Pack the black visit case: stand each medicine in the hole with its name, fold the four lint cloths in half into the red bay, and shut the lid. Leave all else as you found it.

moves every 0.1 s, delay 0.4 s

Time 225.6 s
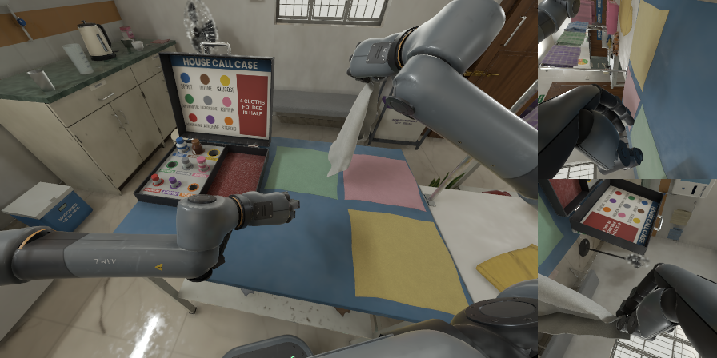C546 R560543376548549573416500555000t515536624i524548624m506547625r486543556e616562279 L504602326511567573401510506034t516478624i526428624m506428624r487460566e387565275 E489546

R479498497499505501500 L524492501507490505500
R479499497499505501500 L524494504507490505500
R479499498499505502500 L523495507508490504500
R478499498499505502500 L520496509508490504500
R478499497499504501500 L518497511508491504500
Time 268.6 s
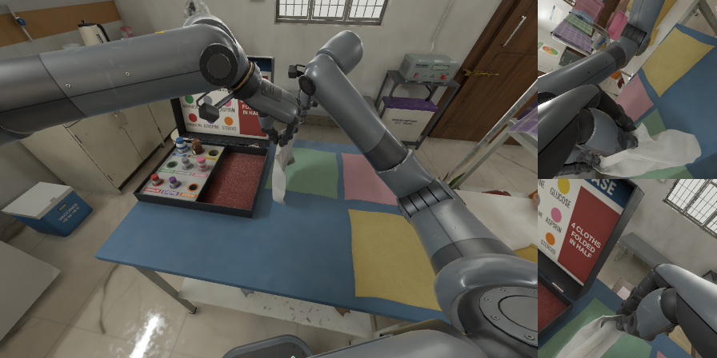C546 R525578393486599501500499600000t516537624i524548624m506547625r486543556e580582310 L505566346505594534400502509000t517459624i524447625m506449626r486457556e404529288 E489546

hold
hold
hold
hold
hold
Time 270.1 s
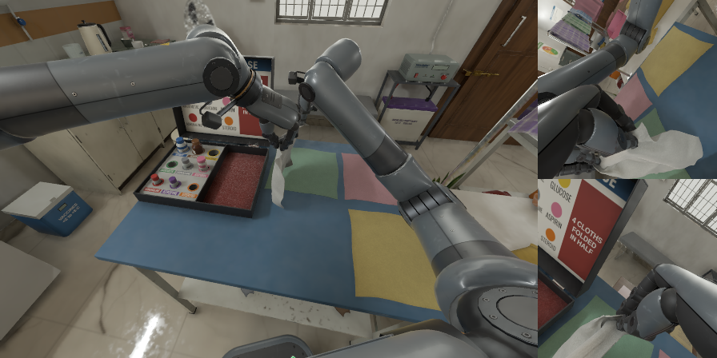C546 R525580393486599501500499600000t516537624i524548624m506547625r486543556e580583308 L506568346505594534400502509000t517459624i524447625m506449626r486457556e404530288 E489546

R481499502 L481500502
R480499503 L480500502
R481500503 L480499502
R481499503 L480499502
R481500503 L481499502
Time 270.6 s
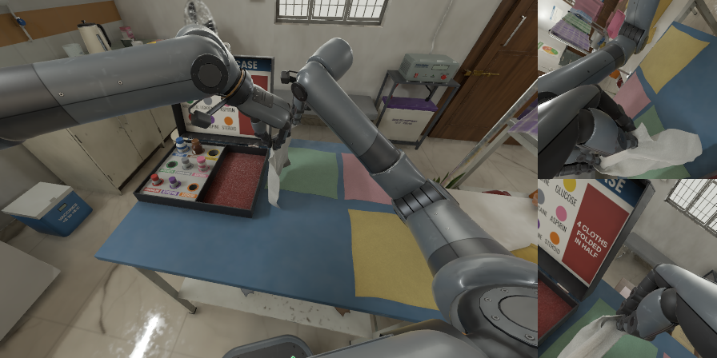C546 R520580393486599501500499600000t516537624i524548624m506547625r486543556e578583310 L500568347505594534400502509000t517459624i524447625m506449626r486457556e401530287 E489546

R481501503 L481501502e490501491
R481503503 L480503502e491500491
R481504503 L481505502
R482507503 L482507502
R483509503 L484509501
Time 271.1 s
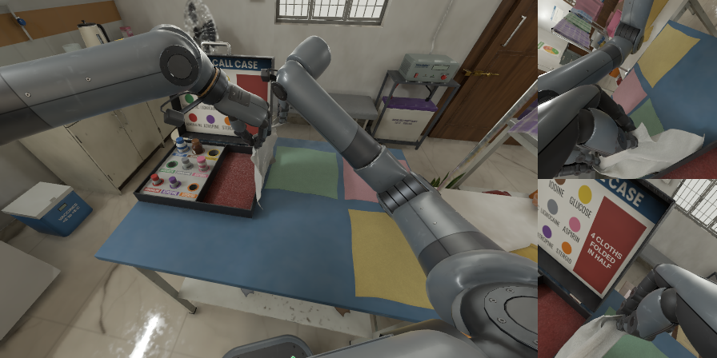C546 R509580395487599501500499600000t516537624i524548624m506547625r486543556e570581314 L490568349505594534400502509000t517459624i524447625m506449626r486457556e395533282 E489546

R485511502 L485512501
R486512502 L485513501
R486512502 L486513501
R487512502 L486513501
R487513502 L486514501
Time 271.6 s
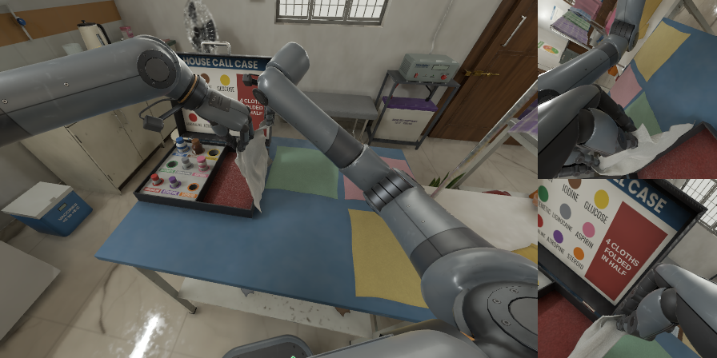C546 R499583397487599501500499600000t516537624i524548624m506547625r486543556e564580316 L480571350505594534400502509000t517459624i524447625m506449626r486457556e391534278 E489546

R486513503 L486514501
R485513503500500501500 L485514501
R485512502 L485514501e495502494
R485513502 L486514501
R486513503 L486513501
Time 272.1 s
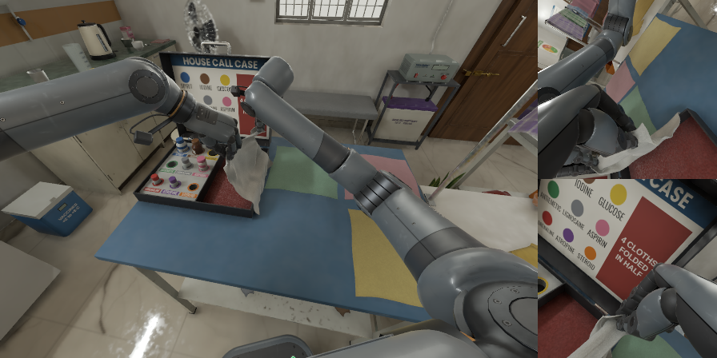C546 R492590398487599501500499600000t516537624i524548624m506547625r486543556e559582316 L472579351505594534400502509000t517459624i524447625m506449626r486457556e387538275 E489546

R486513503 L486514501
R486513502 L486514501
R486513502 L486514501
R486513502 L486514501
R486512502 L487514501
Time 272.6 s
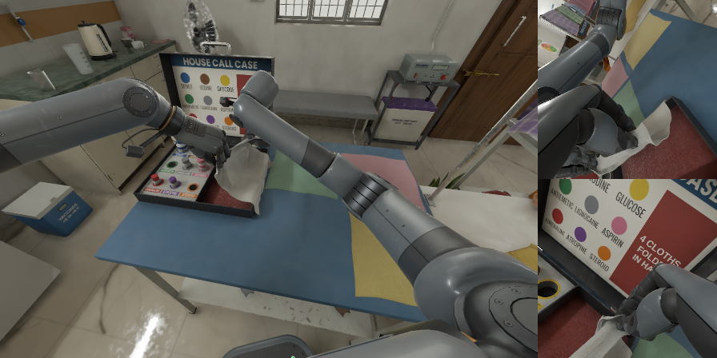C546 R483598399486599501500499600000t516537624i524548624m506547625r486543556e553583316 L464587352505594534400502509000t517459624i524447625m506449626r486457556e384541271 E489546

R489510502 L490510501
R494506502 L493506500
R498503501 L497503500
R500501500
hold
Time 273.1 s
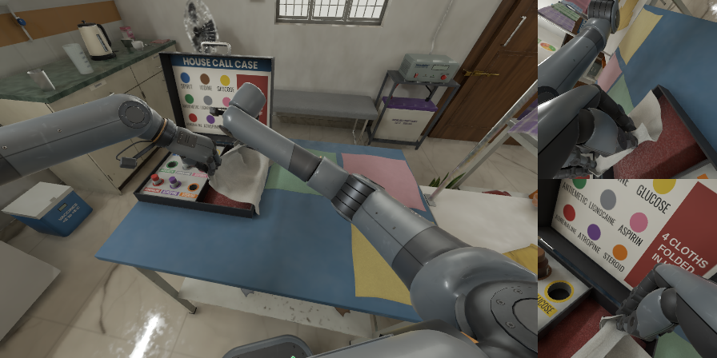C546 R475605400486599501500499600000t516537624i524548624m506547625r486543556e547583315 L457595353505594534400502509000t517459624i524447625m506449626r486457556e382544269 E489546

hold
hold
hold
hold
hold
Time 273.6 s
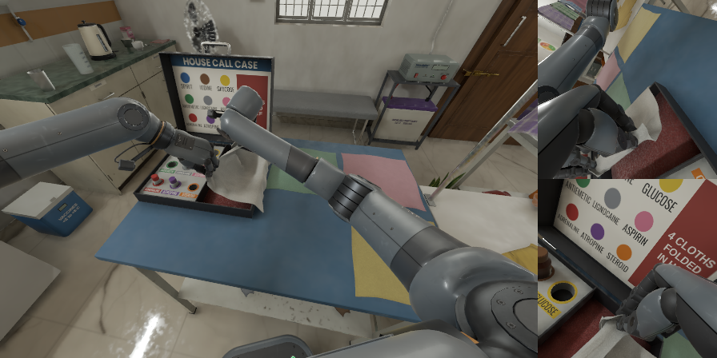C546 R474606401486599501500499600000t516537624i524548624m506547625r486543556e545583315 L455596353504594534400502509000t517459624i524447625m506449626r486457556e381545268 E489546

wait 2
R499500501 L498501499
R496501501 L495503500
R493503502 L493505501500500499500
R492504502 L491506501
R491503502 L490507501
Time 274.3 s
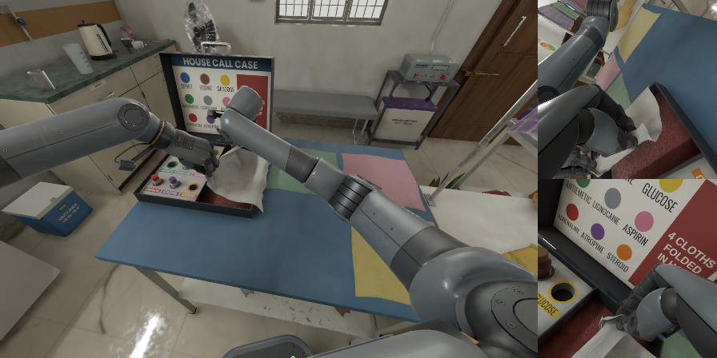C546 R474606401486599501500499600000t516537624i524548624m506547625r486543556e545583315 L455596353504594534400502509000t517459624i524447625m506449626r486457556e381545268 E489546

R491503502 L491507501
R491503502 L491506501
R491504502e494495501 L491506501e499498498
R491504502 L490507501
R491503502 L490506501
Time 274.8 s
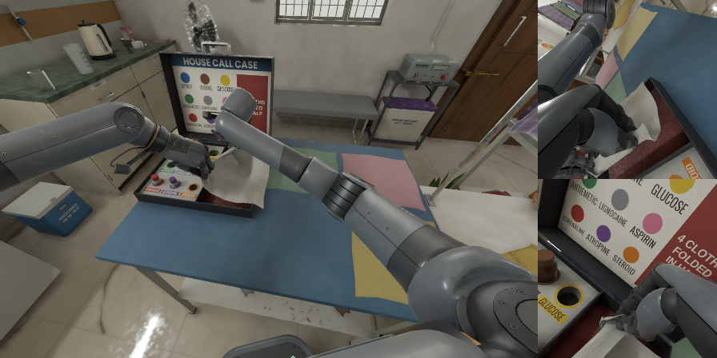C546 R470608402486599501500499600000t516537624i524548624m506547625r486543556e541582315 L451599354505594534400502509000t517459624i524447625m506449626r486457556e380547267 E489546

R491504502 L491507501
R491503502 L492506501
R493502502 L494505500
R496502501 L495503500
R499501500
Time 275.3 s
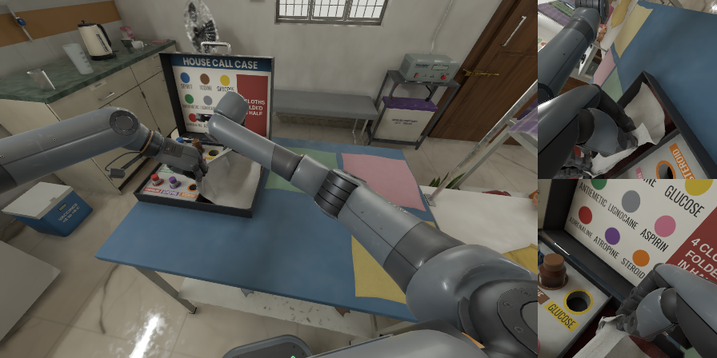C546 R464610403486599501500499600000t516537624i524548624m506547625r486543556e537580316 L446603355505594534400502509000t517459624i524447625m506449626r486457556e380547266 E489546

hold
hold
hold
R503499500 L504498499
R506497500 L508497498
R509496499 L512496498
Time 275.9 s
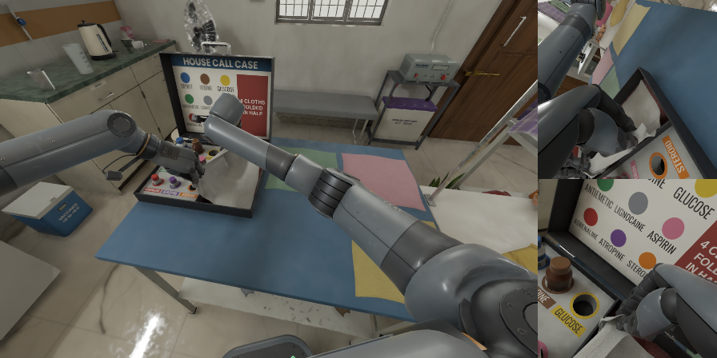C546 R462611403486599501500499600000t516537624i524548624m506547625r486543556e533579315 L443605355505594534400502509000t517459624i524447625m506449626r486457556e379549265 E489546

R511495499 L514495497
R512496499 L515496497
R511496499 L515497497
R510498499 L514498497
R511500499 L515499497
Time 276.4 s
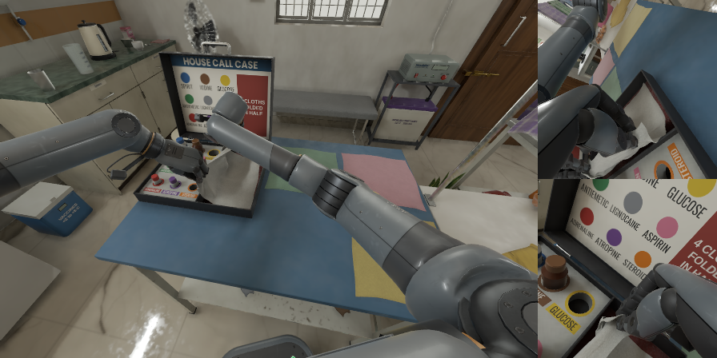C546 R465610403486599501500499600000t516537624i524548624m506547625r486543556e536580315 L447604355505594534400502509000t517459624i524447625m506449626r486457556e380548266 E489546

R511501499 L515501497
R510502499 L515502497
R507503499 L515504497e504496506
R505503499 L514505497e504497506
R506505500 L514505497e503503505
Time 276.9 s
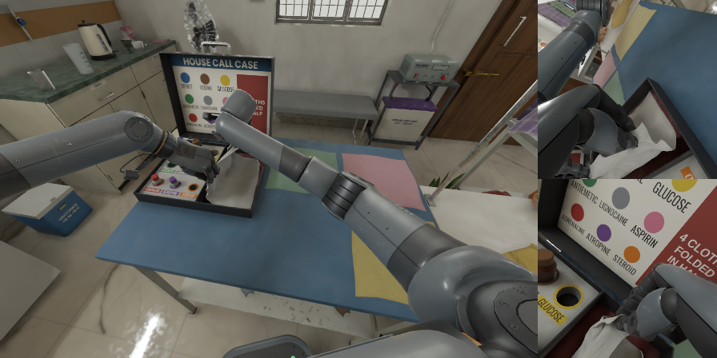C546 R471609402486599501500498600000t516537624i524548624m506547625r486543556e541582315 L455603353505594534400502509000t517459624i524447625m506449626r486457556e381548268 E489546

R507506499 L514506497e504504507
R507506499 L514507497
R508507499 L514508497
R507507499 L512508498
R506507499 L512509498
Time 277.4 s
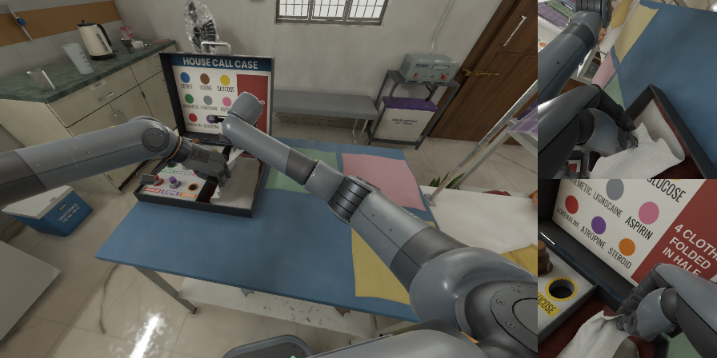C546 R474611402486599501500499600000t516537624i524548624m506547625r486543556e545584315 L463605352505594534400502509000t517459624i524447625m506449626r486457556e383548271 E489546

R505508499 L512510498
R505508500 L511510498
R505507500 L511510498
R505508499 L510511498
R505509499 L509512498
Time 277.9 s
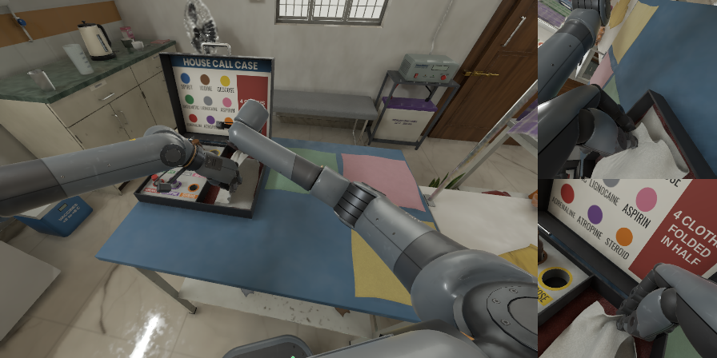C546 R478615401486599501500499600000t516537624i524548624m506547625r486543556e548587313 L471611351505594534400502509000t517459624i524447625m506449626r486457556e385551274 E489546

R504509499 L508512498
R503507500 L505510498e503502503
R502505500 L503506499e502499503
Re503502502 L502503499
hold
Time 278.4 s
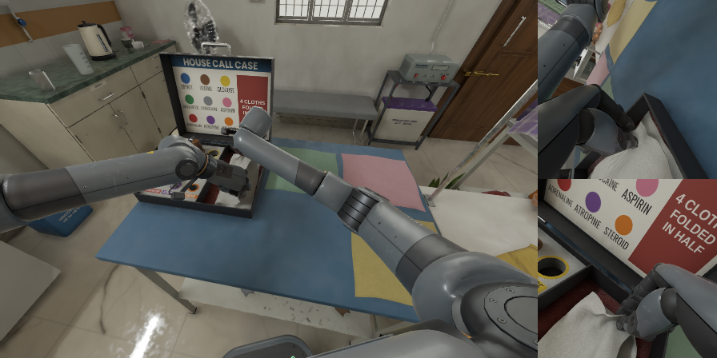C546 R481620401486599501500499600000t516537624i524548624m506547625r486543556e551590312 L476617350505594534400502509000t517459624i524447625m506449626r486457556e388554277 E489546

hold
hold
hold
L500500500
Rm500493495 Lt502481493
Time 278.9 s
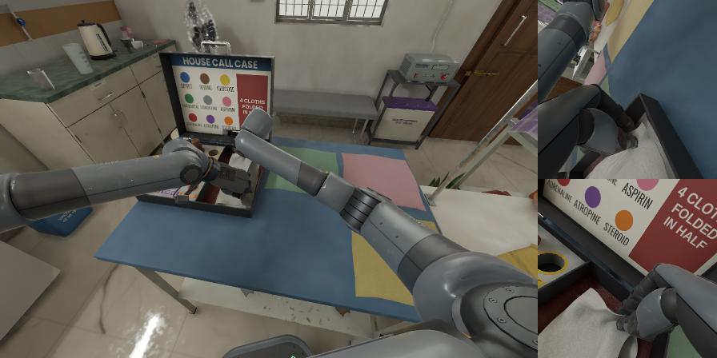C546 R482621401486599501500499600000t516537624i524548624m506547625r486543556e552590312 L477619350505594534400502509000t517459624i524447625m506449626r486457556e389553278 E489546

Rt502513496i500498499m500498497r500499502 Lt501488495i500505498m500505496r500501502
Rt501502498i501509501m500509499r500499505 Lt500501498i500496499m500495498r500503506
Rt501494499i501515501m500513499r500498509 Lt500510499i501487501m500488498r500501507
Rt501492499i501514500m500515500r500499508 Lt500511500i501489500m500487499r500500507
Ri501512500 Lt500510500r500500505
Rt500496501i500504500r500500502 Lt500504500i500499499m500497500
Rm500507502
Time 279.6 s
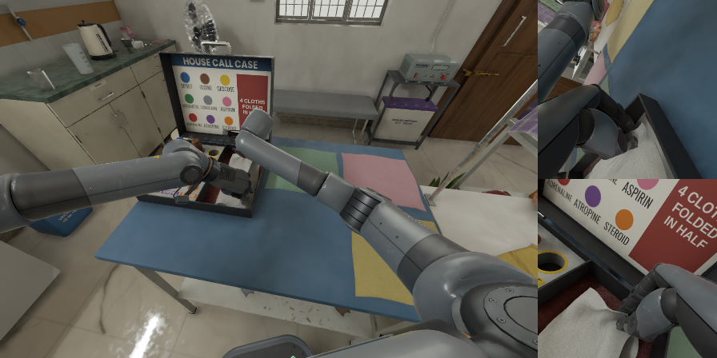C546 R482621401486599501500499600000t516537624i524552625m506552624r487542560e552590312 L477619350505594534400502509000t517460623i524445624m506446625r487459560e389553278 E489546

Rm500507502
Rt500501500m500508503
Rm500509503
hold
Rm500509502
Rm500509502
Rm500510502
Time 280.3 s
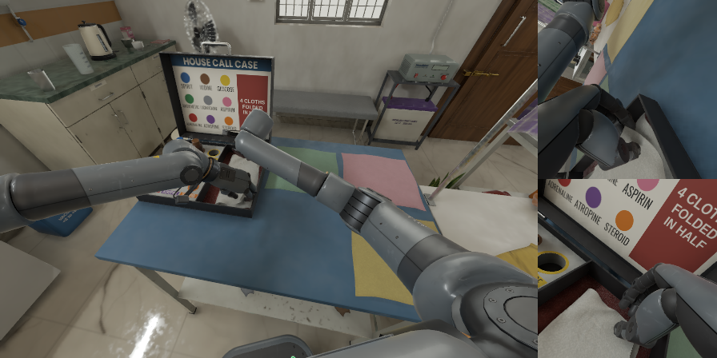C546 R481620401486599502500498600017t517529624i525564625m506561624r487541566e552590312 L477619350505594534400502509018t517471623i525436624m506436624r487459566e389553279 E489546

hold
Rm500510502 L500501502
hold
Rm500510503
hold
Rm500511503
R502497503 L500496501
R502489503 L500489501
R504480502 L501482499
R506474499m500504501 L502476496
R509472494500497500500m500494499 L505475490499500501500
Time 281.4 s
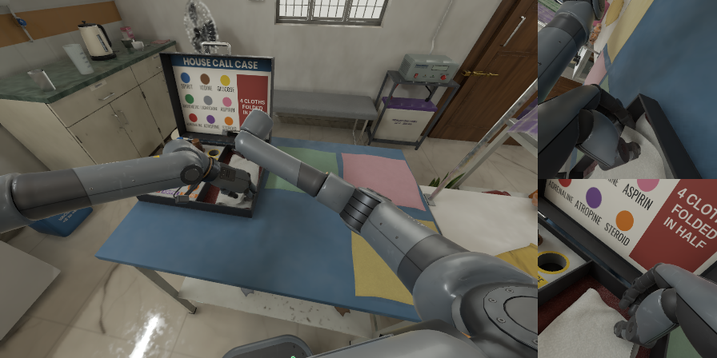C546 R481620401486599502500498600018t517529624i525564625m506563625r487541566e552590312 L477619350505594534400502509018t517471623i525436624m506436624r487459566e389553279 E489546

R514475491501492499500m500492498 L510479483498500501500
R520480489501488498500m500493498 L512483480497500501500
R523482488501487498500 L513484479497500500500
R524484487501487498500 L513485478497500500500
R524483486501487498500 L513486478497500501500
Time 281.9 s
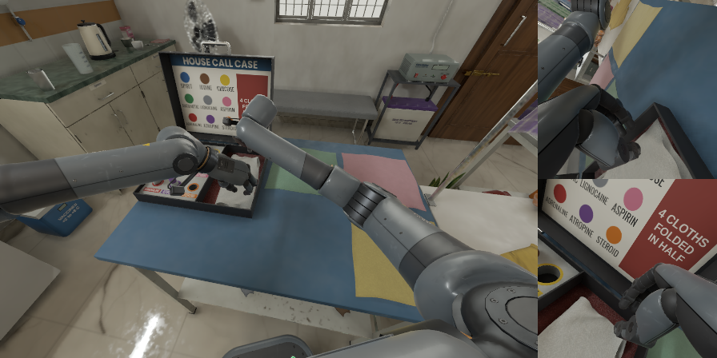C546 R484610400486599502498498600022t517530624i525564625m506571627r487541566e555587313 L479609348505594534400502509018t517471623i525436624m506436624r487459566e388549277 E489546

R524483486500487498500 L513486478
R524483487500487498500 L514486478498500500500e502488500
R521485489501489498500 L512488481497500500500
R515490492500492498500 L508491487
R508495495500495499500 L504495492499500500500
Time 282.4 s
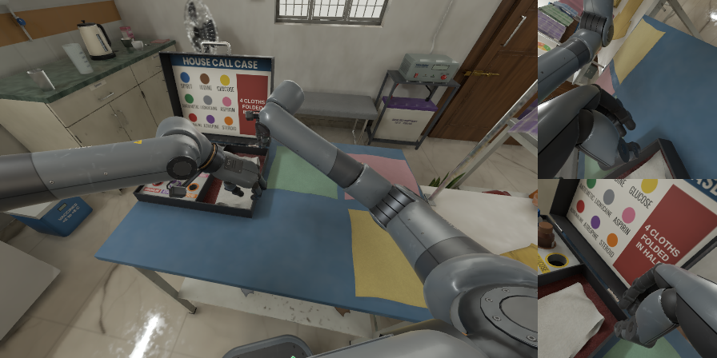C546 R496599393489599502475496597019t517530624i525564625m506564625r487541566e569587311 L486600336504596529400501508018t517471623i525436624m506436624r487459566e387544276 E489546

R503498498
hold
hold
hold
hold
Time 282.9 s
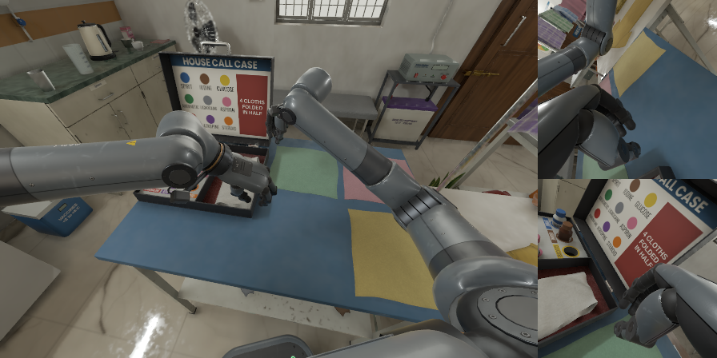C546 R506593388492600501458495590019t517530624i525564625m506564625r487541566e578586308 L491594327503596526400501508018t517471623i525436624m506436624r487459566e387540276 E489546

hold
L500499499
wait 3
R509502493500496499500t500495500i500505500m500505500 L510502495499500500500t500506500i501494500m500494500
R519504485500492499500t500489500i501510500m500510500 L520504489498501501500t500512500i501488500m500488500
R530505479500489499500t500484500i501515500m500515500 L529505484497501501500t500516500i502484500m500484500
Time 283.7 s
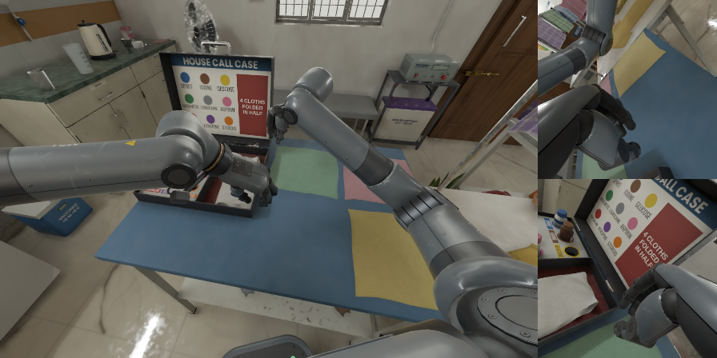C546 R506593387492600501457496590019t517530624i525564625m506564625r487541566e579586308 L491594326503597526400501508018t517471623i525436624m506436624r487459566e387539276 E489546

R536506475500486498500t500487500i501513500m500513500 L535506481497501501500
R537506473500484498500 L536508480497501501500t500507500
R536506472500484498500 L536508480497501500500
R535507472499484497500 L536507480497501500500
R536507472499484497500 L536508480496501500500e530502520
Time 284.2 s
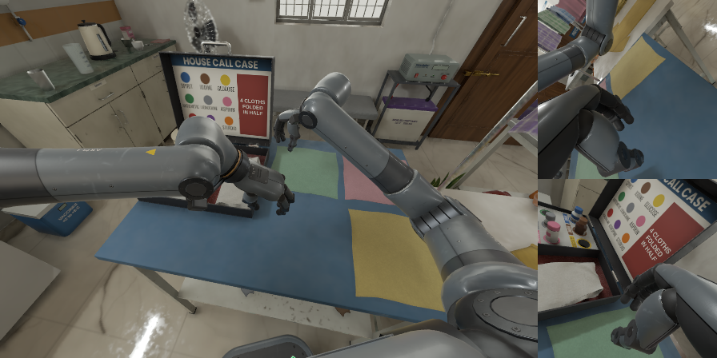C546 R515594380493600500446496584043t517517624i526576625m506577625r487541566e586587303 L500596321503597522400501509045t517483623i526422624m506422624r487459566e392540281 E489546

R537507473500485498500 L536508480496501500500
R537507473500485498500 L536508480497501501500
R534507474499484497500 L535508480497501501500
R532509476499484497500 L535509481497501500500
R531513477499486498500 L535512482497501500500
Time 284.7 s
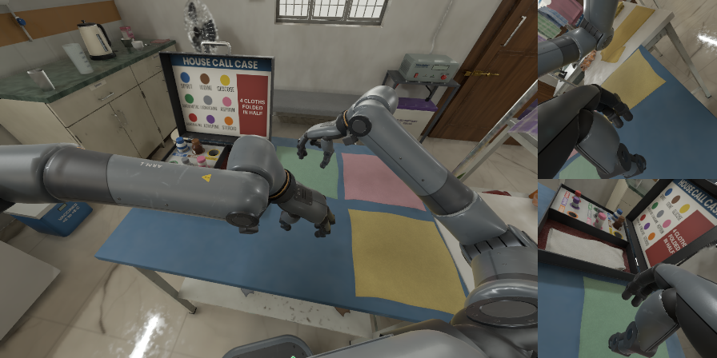C546 R535598365497600500423498564053t517512624i527582625m506582625r487541566e603588286 L521601309502599515401500511053t517488623i527419624m506419624r487459566e407542292 E489546

R532517477499488499500 L535514482496502500500
R532522476499489499500 L534517483496502500500
R531525477499489499500 L532521484497501501500
R530527478499489499500 L531524486497501501500
R528527479499490499500 L529523487496502500500e532514500
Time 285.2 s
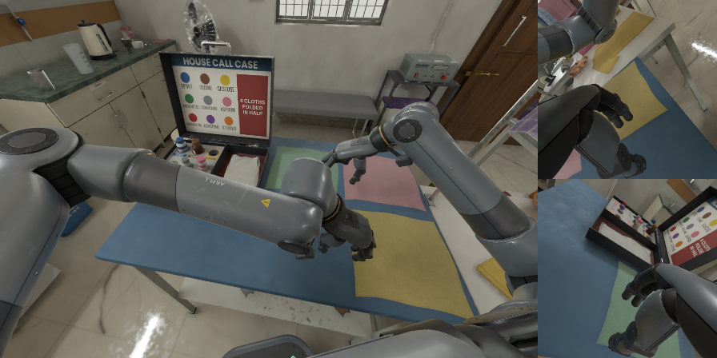C546 R554604351501600500408501540053t517512624i527582625m506582625r487541566e612588270 L541607298500600509401499513053t517488623i527419624m506419624r487459566e426546301 E489546

R522521483499492499500 L522518490e524510499
R514513489499495500500 L514512493499501500500e516506499
R506506495499497500500 L506506497
hold
R500500500500500499500
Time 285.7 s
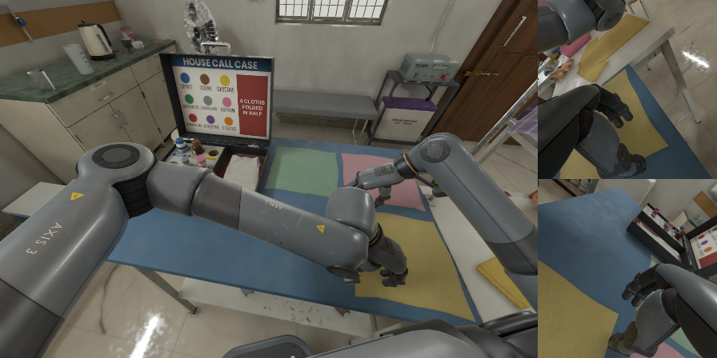C546 R570618338501600500402501521053t517512624i527582625m506582625r487541566e614591254 L558619290498600501401498517053t517488623i527419624m506419624r487459566e445554302 E489546

hold
hold
R499502500 L500502500
R499505500 L500505500
R499508499 L500508500
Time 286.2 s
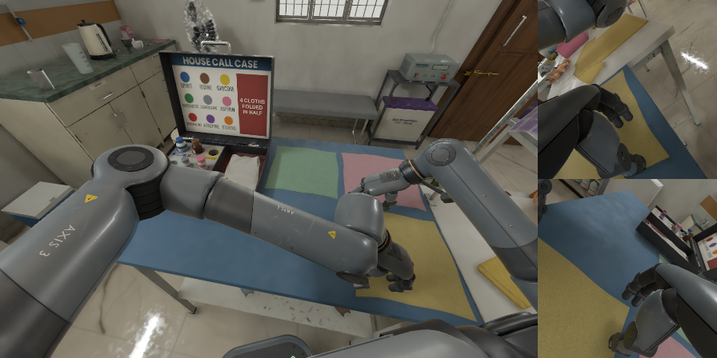C546 R573620336502600500401502517053t517512624i527582625m506582625r487541566e614591251 L560620289498600501402498517053t517488623i527419624m506419624r487459566e450555302 E489546

R499510499 L501509500
R499510499 L501510500
R499510499 L500510500
R499507499 L500507499
R499504499 L499505499
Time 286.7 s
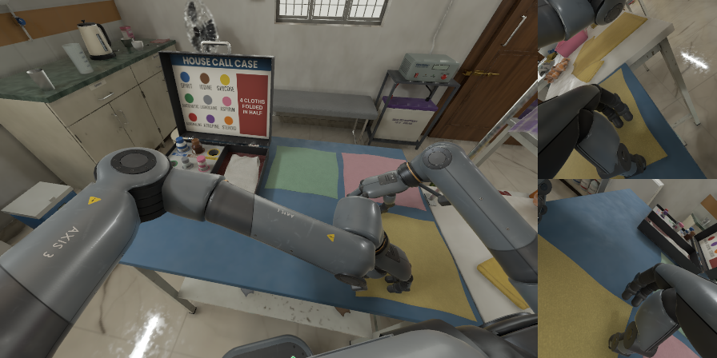C546 R572623336502600500401502517053t517512624i527582625m506582625r487541566e614592251 L561623289498600501402498517053t517488623i527419624m506419624r487459566e450556302 E489546

R500503499 L499505500i500499501m500499501
Li500498501m500498501
hold
hold
R501502500
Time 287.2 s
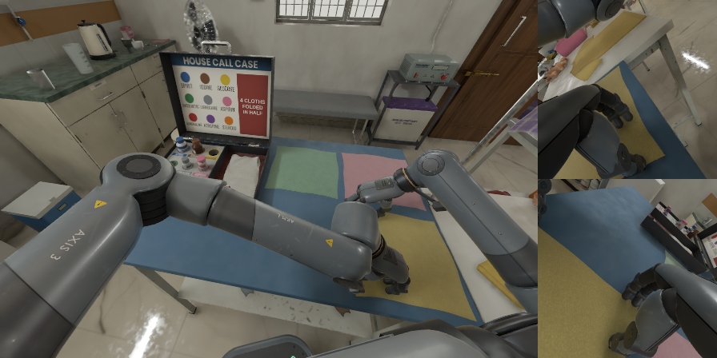C546 R572626336502600500402502517053t517512624i527581625m506582625r487541566e614593250 L561626289499600501401499517052t517488623i527420624m506420624r487459566e451558302 E489546

L500503500i500497500m500497501
R500503500
L500503500500500501500
Li500497501
Lm500497501
Rt500504500i500497500m500497500 Lt500497500i500501500m500501500
Rt500506500i500495500m500495500 Lt500494500i500505500m500505500
Lt500495500
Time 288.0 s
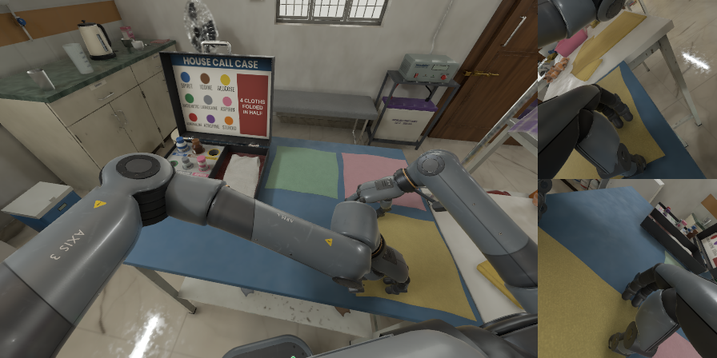C546 R572626336501600500401501517053t517512624i527581625m506581625r487541566e613593250 L561626289499600501401499517052t517488623i527419625m506419624r487459566e450559302 E489546

Rt500505500i500495500m500495500 Lt500495500i500505500m500505500
Rt500504500m500495500 Lt500496500i499506500m500505500
Rt500504500m500495500 L498504500t500496500m500505500
Rt500504500i500499500m500495500 Lt500497500i500501500m500505500
Rt500504500m500495500 Lt500496500m500505500
